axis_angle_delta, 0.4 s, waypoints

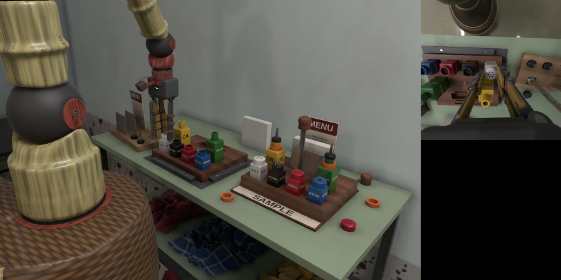R 468 108 94, 1 0 -100, 14 99 0, 30. Base. Camera -282 -546 460, 78 50 -37, 54 -84 1

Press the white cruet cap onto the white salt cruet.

position: 0.1 0.0 0.1; rotation: -0.24 0.97 0.06 0.7; gripper: 2.1
base: 0.0 0.0 0.0
